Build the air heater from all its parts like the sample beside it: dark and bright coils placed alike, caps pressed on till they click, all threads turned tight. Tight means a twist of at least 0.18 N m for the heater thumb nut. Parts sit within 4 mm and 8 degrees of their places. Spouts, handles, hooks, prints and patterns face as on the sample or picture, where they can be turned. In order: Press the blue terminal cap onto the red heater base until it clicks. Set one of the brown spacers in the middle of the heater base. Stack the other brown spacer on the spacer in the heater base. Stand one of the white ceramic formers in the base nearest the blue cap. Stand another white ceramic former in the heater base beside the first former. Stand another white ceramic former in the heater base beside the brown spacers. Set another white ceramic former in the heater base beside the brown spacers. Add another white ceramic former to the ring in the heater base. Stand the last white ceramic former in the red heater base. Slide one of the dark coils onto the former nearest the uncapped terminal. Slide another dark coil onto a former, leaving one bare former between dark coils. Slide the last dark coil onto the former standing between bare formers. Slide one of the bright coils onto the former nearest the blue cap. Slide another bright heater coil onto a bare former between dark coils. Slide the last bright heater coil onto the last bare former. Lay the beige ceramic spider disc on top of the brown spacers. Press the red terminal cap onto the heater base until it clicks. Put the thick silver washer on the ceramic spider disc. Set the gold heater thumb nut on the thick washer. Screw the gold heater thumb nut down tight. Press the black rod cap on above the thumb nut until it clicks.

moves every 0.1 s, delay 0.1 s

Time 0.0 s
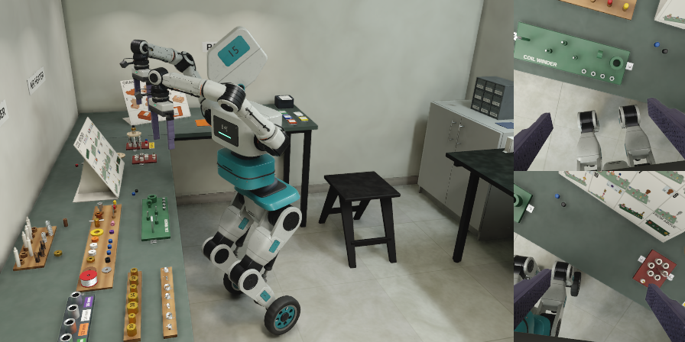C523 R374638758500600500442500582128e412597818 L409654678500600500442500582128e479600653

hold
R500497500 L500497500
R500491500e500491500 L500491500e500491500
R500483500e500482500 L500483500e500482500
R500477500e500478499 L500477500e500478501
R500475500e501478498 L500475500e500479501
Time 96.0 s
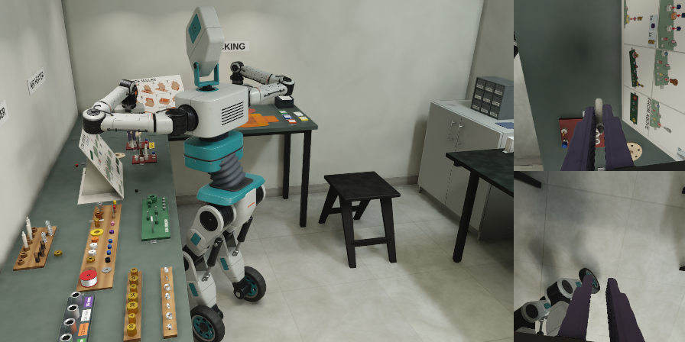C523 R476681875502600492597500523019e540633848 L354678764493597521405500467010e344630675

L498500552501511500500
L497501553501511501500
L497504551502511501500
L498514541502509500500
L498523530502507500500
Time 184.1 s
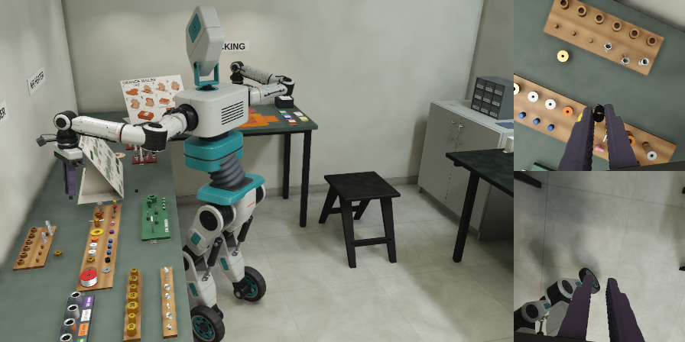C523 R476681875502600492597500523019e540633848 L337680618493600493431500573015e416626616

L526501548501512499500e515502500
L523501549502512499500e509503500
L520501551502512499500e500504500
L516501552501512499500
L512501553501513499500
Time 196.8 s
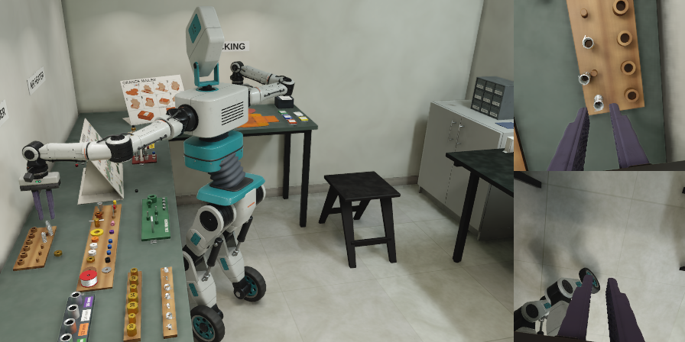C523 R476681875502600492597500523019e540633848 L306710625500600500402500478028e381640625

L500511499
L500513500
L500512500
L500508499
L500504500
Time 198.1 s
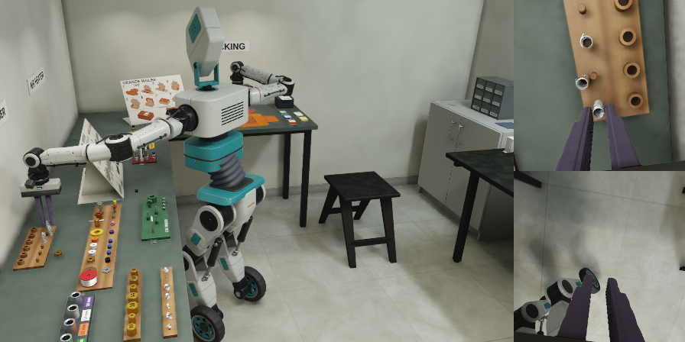C523 R476681875502600492597500523019e540633848 L306716625500600500402500478014e380639626

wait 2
L500494500
L500485500
L500473500
L500462500
L500455500
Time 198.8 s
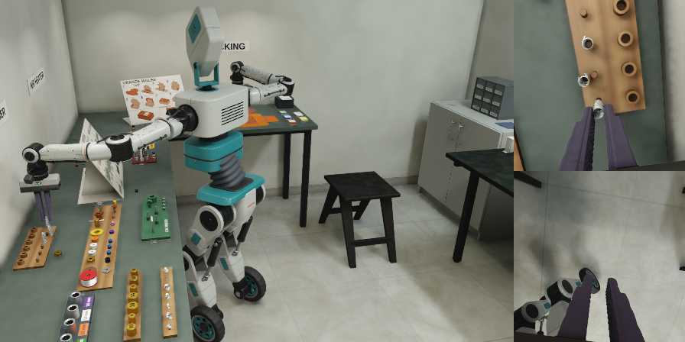C523 R476681875502600492597500523019e540633848 L306709625500600500402500478014e381639625

L502454501
L507455505499501499500
L515459509499502499500
L528471516500503500500e513513494
L539484522500505500500e522519490
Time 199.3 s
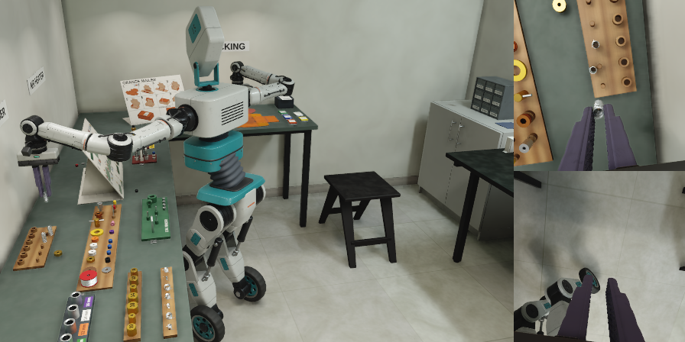C523 R476681875502600492597500523019e540633848 L309685627500600500402500480014e381638625

L544494526500506499500e529512488
L546499527500506499500e531504488
L546501528501506499500e532499489
L546501529501506498500e532494490
L545501531501506498500e532490491
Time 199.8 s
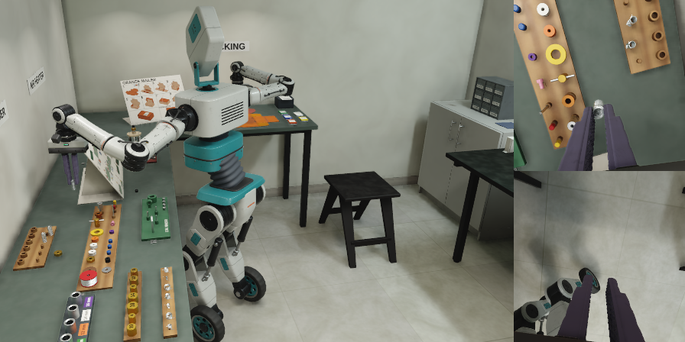C523 R476681875502600492597500523019e540633848 L335680642499600499400499491014e401643618

L542501535501507499500e528488493
L539501539501508499500e520482496
L535501542502508498500e512478497
L529501546502508498500e502476500
L524501549501508499500e489477502
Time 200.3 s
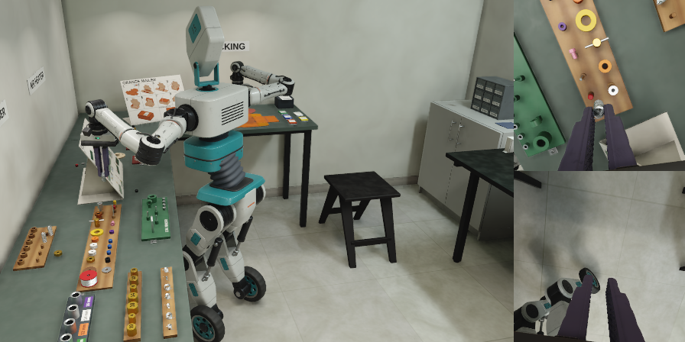C523 R476681875502600492597500523019e540633848 L354680660499600499400499503014e410636616

L518501553501508499500e469487506
L512501555502508498500
L506501555502508499500
L503502555502508499500
L501501555501508499500
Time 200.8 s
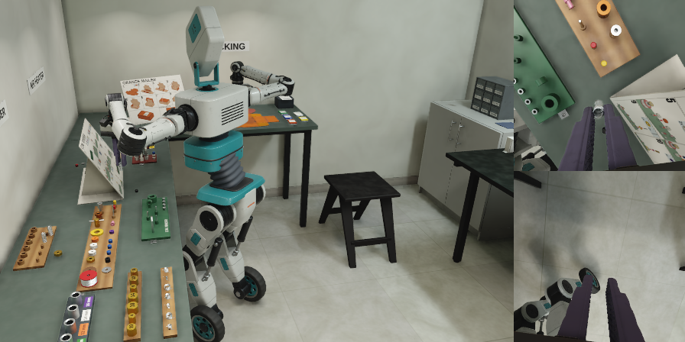C523 R476681875502600492597500523019e540633848 L362680687499600499402499518014e391631621

L499500555501508499500
Re500500499 L498500554501508499500e443509550
L498500553501508500500e452505553
L498500554501508500500e459503556
L498500554501508500500e467496554
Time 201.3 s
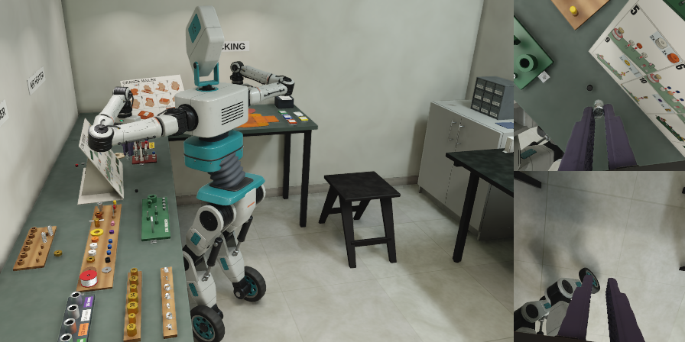C523 R476681875502600492597500523019e540633848 L362680720500600499406500534014e352636653

Re500497499 L498500553501508500500e476486550
L498500553501508500500e482484550
L498500553501508500500e486486548
L497500553501508500500e490489548
L497500553501508501500e494492550
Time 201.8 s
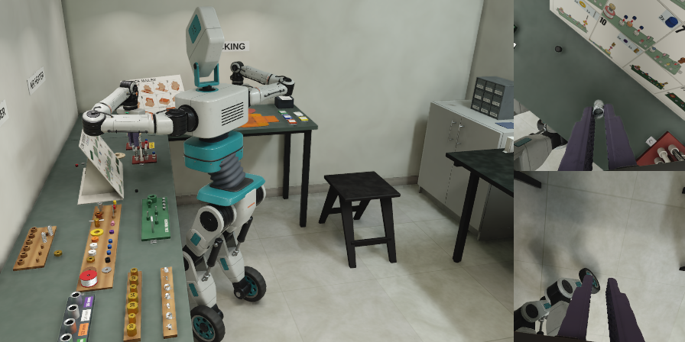C523 R476681875502600492597500523019e540632848 L361680750501600499412501548014e342629682

L498500553501508500500
L497500554502508500500
L497500554502508500500
L497500553501508500500
L497500553501508501500
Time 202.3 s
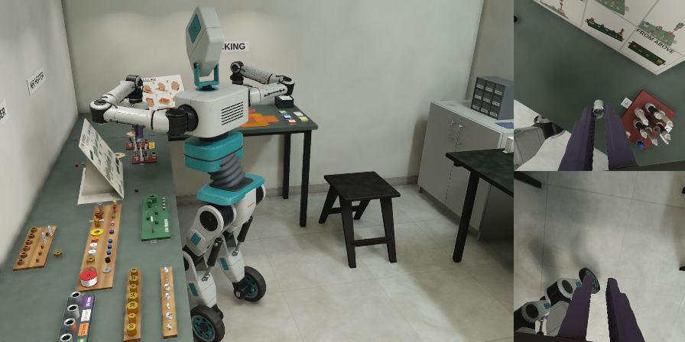C523 R476681875502600492597500523019e540633848 L359680780501600499420501561014e344627711

L497500554501508501500
L497501553501508500500
L497508548502507500500
L497515542502506500500
L498524528501505500500
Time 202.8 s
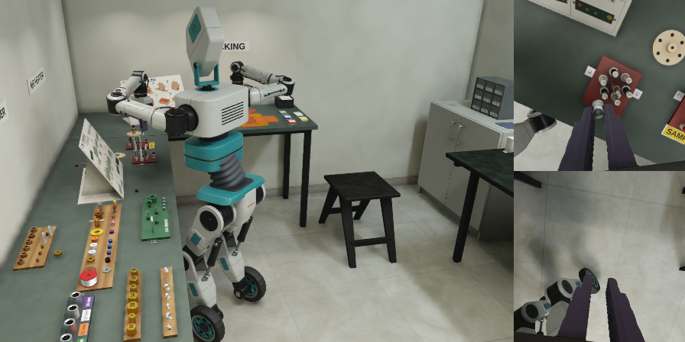C523 R476681875502600492597500523019e540633848 L358681805500600499429501570014e353627732

L498531515
L498526506
L498517501
L499508500
L500504500
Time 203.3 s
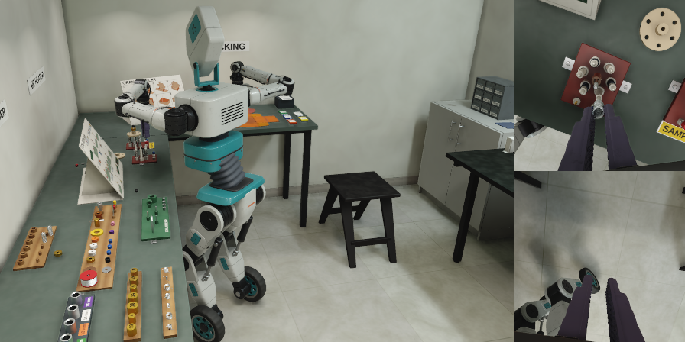C523 R476681875502600492597500523019e540633848 L358694814500600499432501573014e357633739

L500501500
hold
hold
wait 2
L500499500
hold
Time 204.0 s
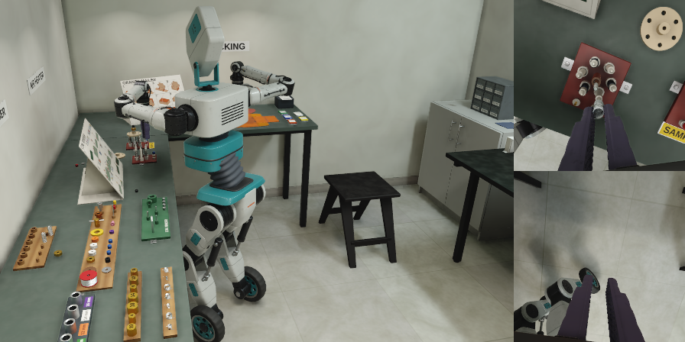C523 R476681875502600492597500523019e540633848 L358695813500600500432500573014e356633739

hold
hold
L500505500
L500509500
L499512500
L499513500
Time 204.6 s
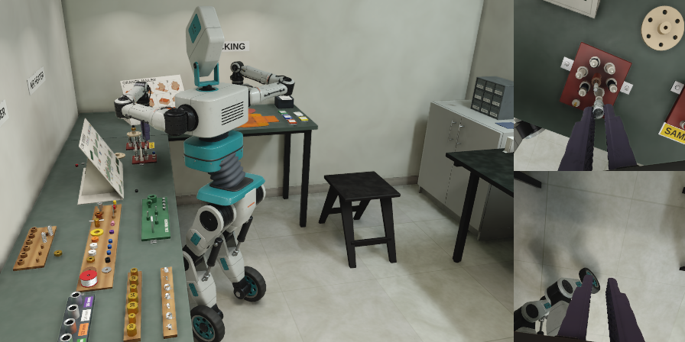C523 R476681875502600492597500523019e540633848 L358697814500600500432500573014e356634739

L500511499
L500509500
L500512500
L501517500
L500520500
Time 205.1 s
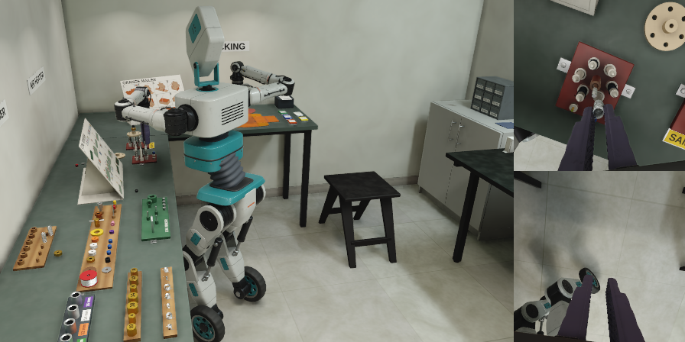C523 R476681875502600492597500523019e540633848 L358703813500600500432500573014e356637738

L500520500
L500516500
L500509500
L500504500
L500501500
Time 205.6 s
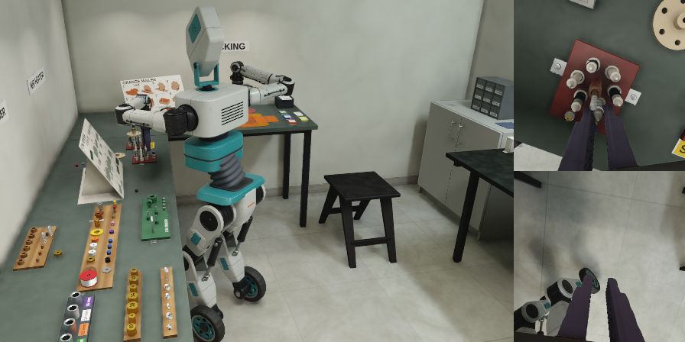C523 R476681875502600492597500523019e540633848 L358712813500600500432500573014e356642738

hold
hold
L500500500500500500506
hold
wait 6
L500494500
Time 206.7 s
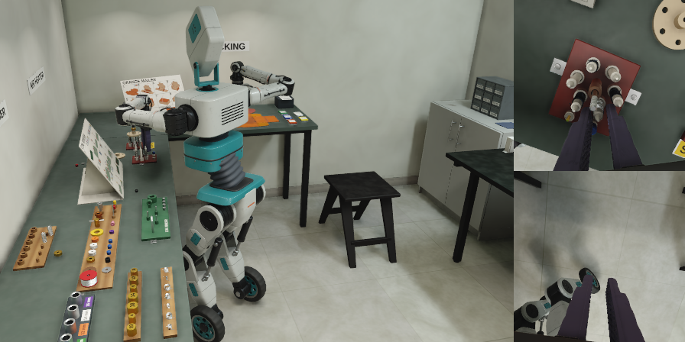C523 R476681875502600492597500523019e540633848 L358712813500600500432500573020e356642738

L500485500
L500472500
L500462499
L500457495500499500500
L501457489500497500508
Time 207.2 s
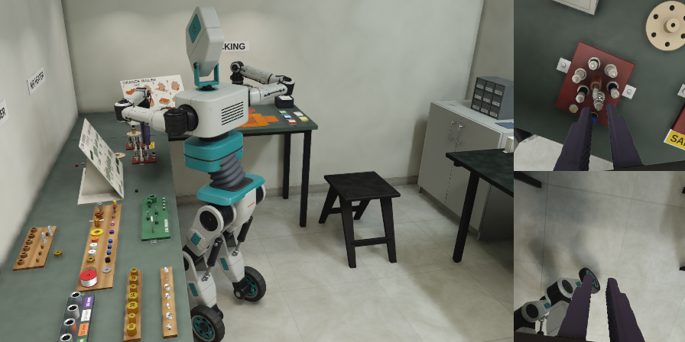C523 R476681875502600492597500523019e540633848 L358701813500600500432500573020e356636738

L503467474500493500500
L504479459500490500500
L503490451499488500500
L504497447499486499500
L505501447499486499500
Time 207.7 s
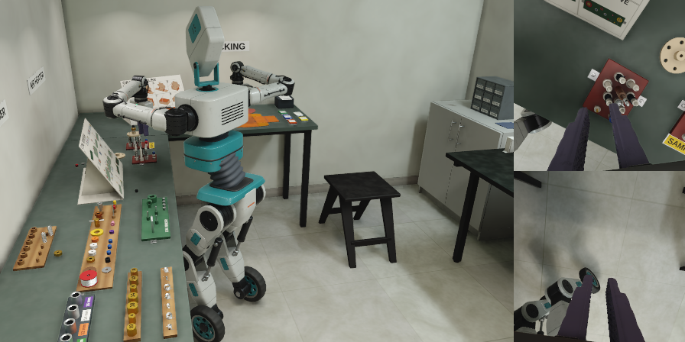C523 R476681875502600492597500523019e540633848 L359685797499600501422499563028e348629723

L505502446499486499500
L505501446499486499500
L505501446499486499500
L505501446499486499500
L505501447499486499500
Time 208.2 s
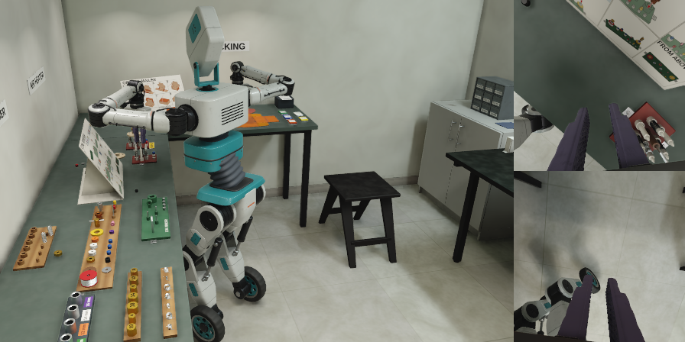C523 R476681875502600492597500523019e540633848 L362685767499600501408499540028e342630695

L505501447499486499500
L504501446499486499500
L504501446499486499500
L505501447499486499500
L504501447499486500500
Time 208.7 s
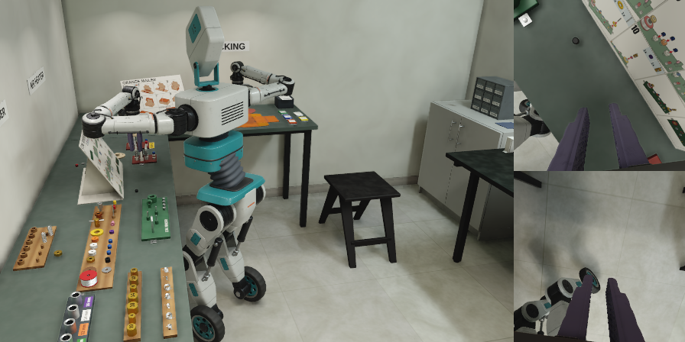C523 R476681875502600492597500523019e540633848 L364685738500600501401499514028e347632665

L501501447499486500500
L499501446499486499500
L496500447499486499500
L492500448499485499500
L489500448499485500500
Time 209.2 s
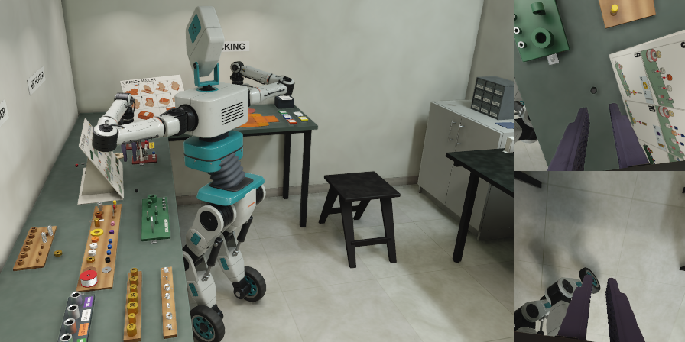C523 R476681875502600492597500523019e540633848 L364685708500600501401500487028e368634634

L485500449499486500500e551504470
L483500450499486500500e545506478
L479500451499486500500e538504484
L477500452499486500500e531502489
L476500453499486500500e523501493
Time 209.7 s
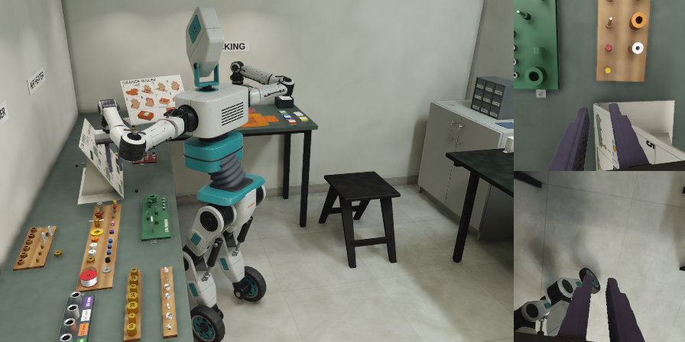C523 R476681875502600492597500523019e540633848 L355685680500600501408501460028e396636619

L475501453499486500500e517497496
L473500453499486501500e512493498
L473500454499487501500
L473500454499487501500
L473500454499486501500
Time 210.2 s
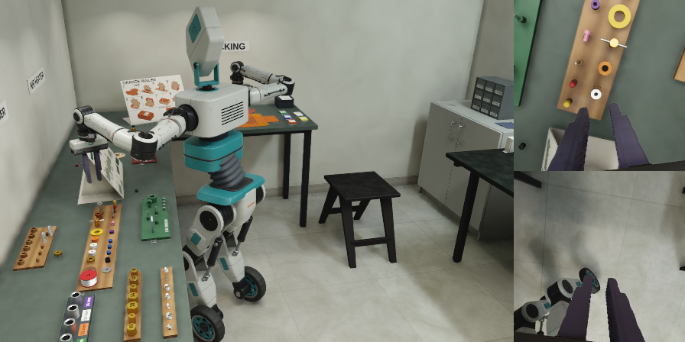C523 R476681875502600492597500523019e540633848 L340685651501600501424501435028e405634616

L473500454499486501500
L473500454499486501500e489500502
L473500454499486500500e484502504
L472501455499487500500e478500506
L472500455499487501500e475499507
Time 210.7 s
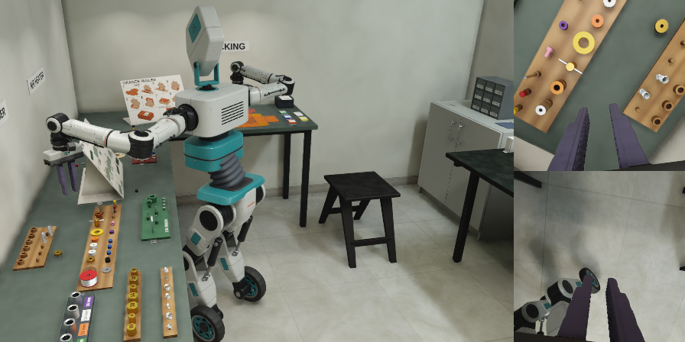C523 R476681875502600492597500523019e540632848 L328685628501600501442501419028e400633618

L473501455498486501500e474501508
L476509460498488501500
L478519467499490501500
L485528478499493501500
L491533489
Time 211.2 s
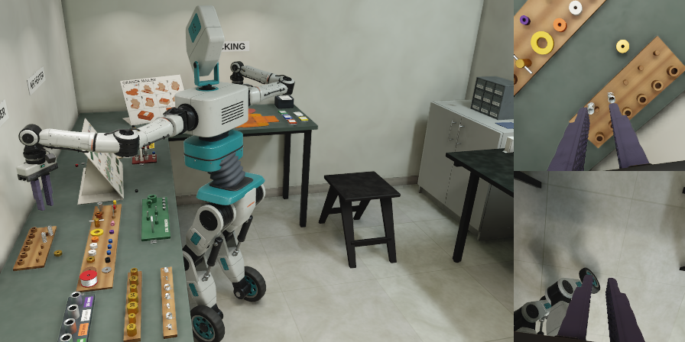C523 R476681875502600492597500523019e540632848 L315689604501600501462501407028e387633622

L495535496499499501500
L497535500
L498527501
L499516501
L500508500
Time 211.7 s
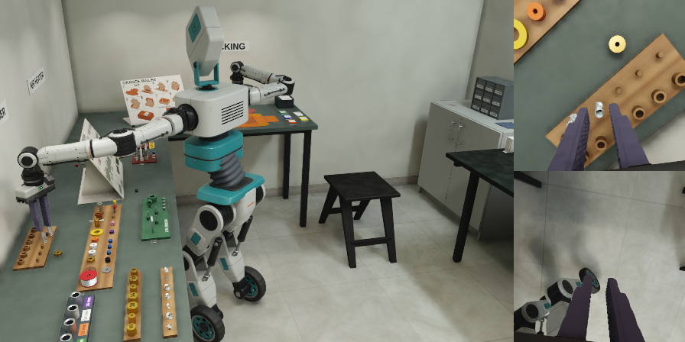C523 R476681875502600492597500523019e540632848 L313708601500600500465500406028e384634623

L500503500
hold
hold
L499502501
L499506502
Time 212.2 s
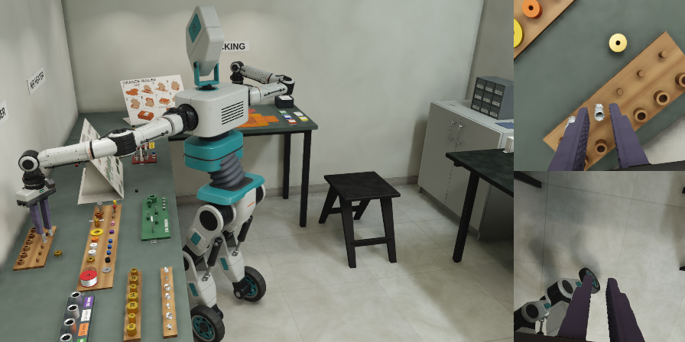C523 R476681875502600492597500523019e540632848 L313709601500600500465500406028e384634623

L499510502
L500512501
L500510500
L500507500
L500505500
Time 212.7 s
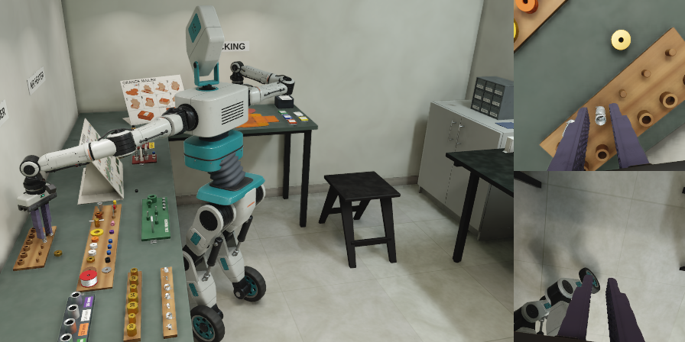C523 R476681875502600492597500523019e540632848 L312715602500600500465500406028e383634624

L500503499
hold
L500500500
L500500501500500500484
hold
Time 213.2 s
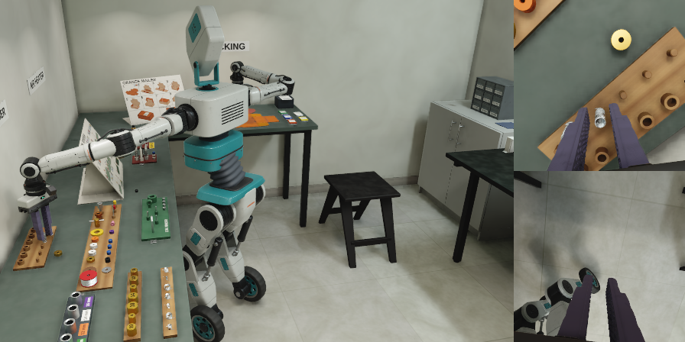C523 R476681875502600492597500523019e540632848 L312716602500600500465500406028e383634624

hold
hold
hold
hold
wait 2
L500493500
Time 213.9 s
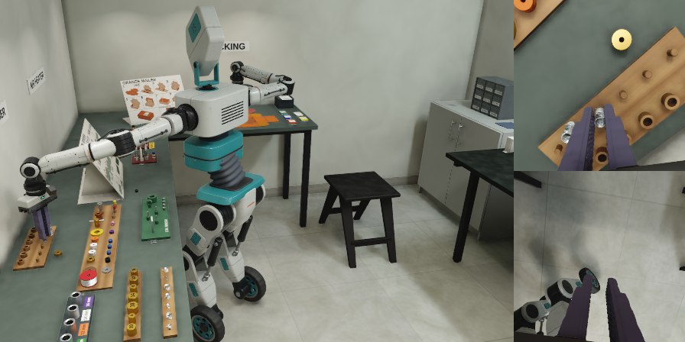C523 R476681875502600492597500523019e540632848 L312716602500600500465500406014e383634624

L500484500
L500472500
L500461500
L501455501e502501499
L503453505
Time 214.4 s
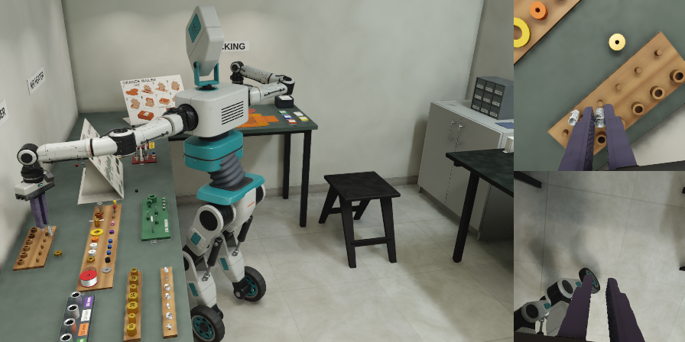C523 R476681875502600492597500523019e540632848 L312701602499600500465500406014e385633623

L508456515500502499500
L514463526499504499500
L520476536499506499500
L525488544500507499500e523502490
L527494548501508499500e522499493
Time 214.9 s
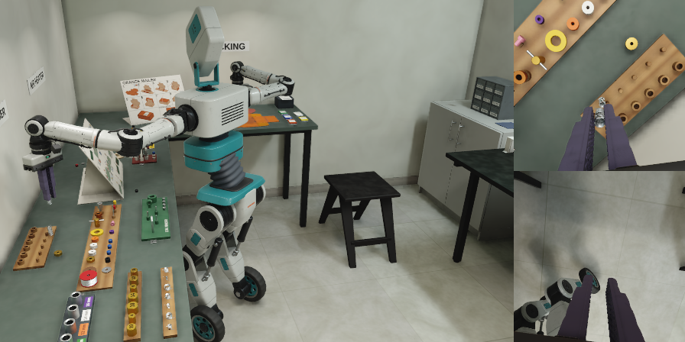C523 R476681875502600492597500523019e540633848 L320682615500600499459499409014e391632620

L526496549501508498500e519490495
L526496550500507498500e514487497
L525496551501507499500e512487498
L525497551502508499500e508490499
L524497551501508498500
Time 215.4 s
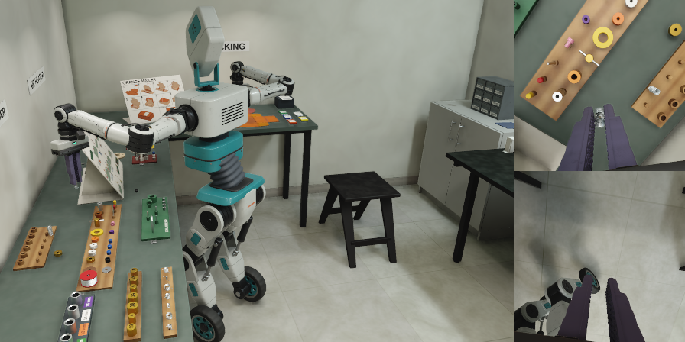C523 R476681875502600492597500523019e540633848 L335679644500600498445499417014e402627617

L522497552501508498500
L522498552501508498500
L521498552501508499500
L519499553501508499500
L518499554501508499500
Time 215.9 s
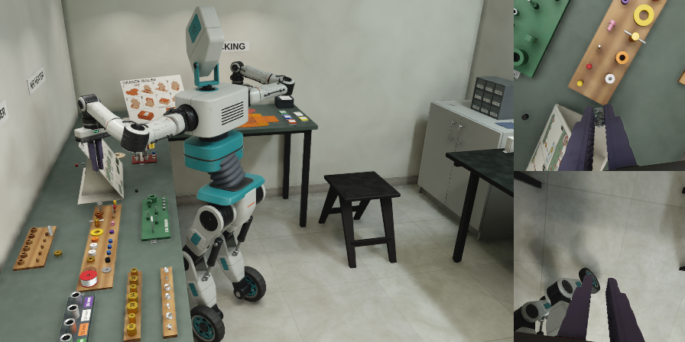C523 R476681875502600492597500523019e540633848 L345677670501600497434499425014e397627619

L516500554501508499500
L514500554501508499500
L511501554501507499500
L509502554501507499500e448514538
Re499502500 L506502555501508499500e451511544
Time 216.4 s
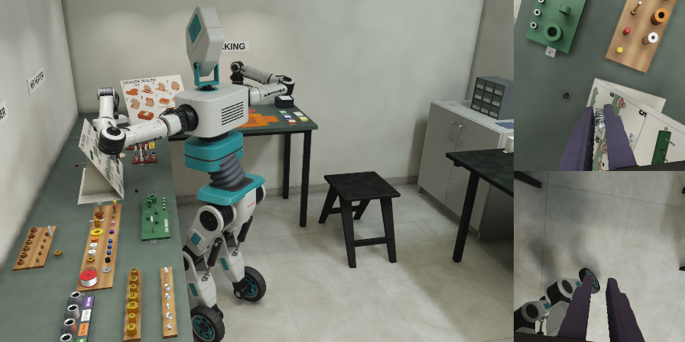C523 R476681875502600492597500523019e540633848 L353677699501600498424499435014e373634630

L504502555501508500500e456507548
L502503555501508500500e462500550
Re499499500 L501503555501508500500e469492548
L500503554501507500500e477484546
L499504554501507500500e481484546
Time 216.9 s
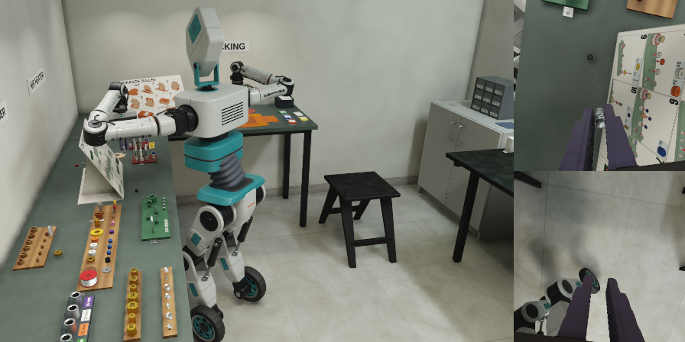C523 R476681875502600492597500523019e540633848 L354679730501600497415500447014e350635658

L498504555502508500500e485487548
L498504555502508501500e489488547
L499504554502507501500e493491549
L499504555502508500500
L498504555502508500500
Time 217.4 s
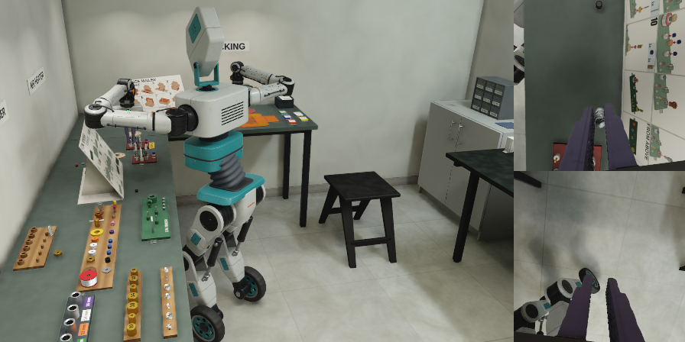C523 R476681875502600492597500523019e540633848 L354681760500600498408500460014e342628685

L498504555501508500500
L498504555501508500500
L499506554502507500500
L498509551502507501500
L498518538502506501500
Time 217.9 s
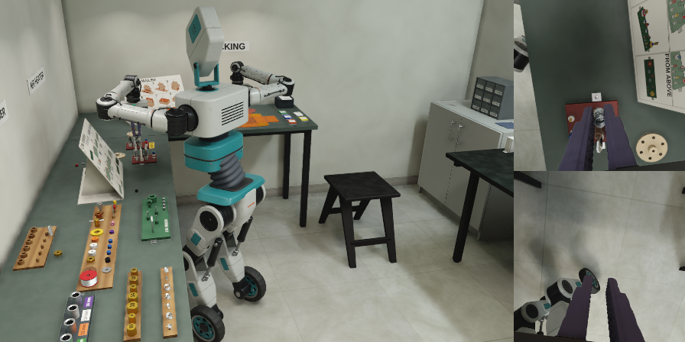C523 R476681875502600492597500523019e540633848 L353683790500600499404500473014e345628714

L499527524
L498525511
L499517503501501500500
L499509501
L500504500
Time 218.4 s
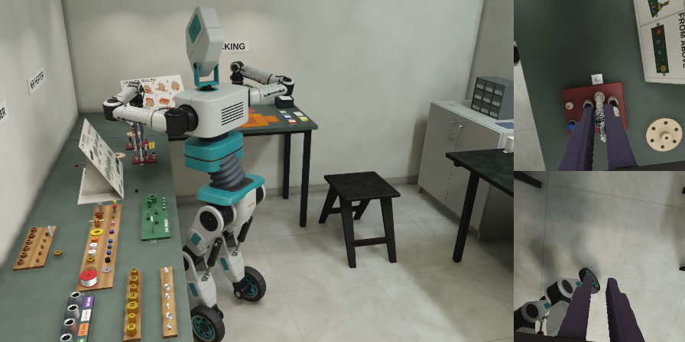C523 R476681875502600492597500523019e540633848 L353694799500600500402500478014e348633725

hold
hold
L500504499
L500509499
L500512500
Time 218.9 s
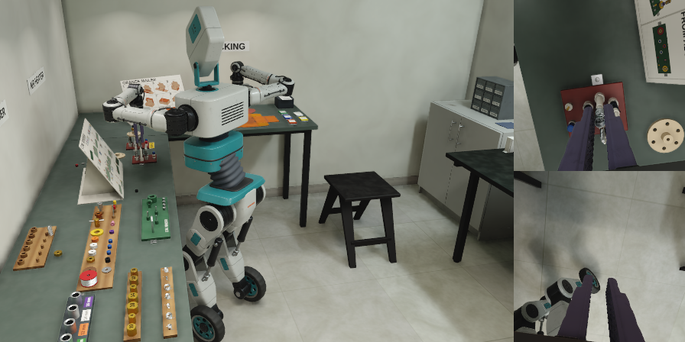C523 R476681875502600492597500523019e540633848 L353696799500600500402500478014e348634724

L500512500
L500511500
L500509500
L500512500
L500517500
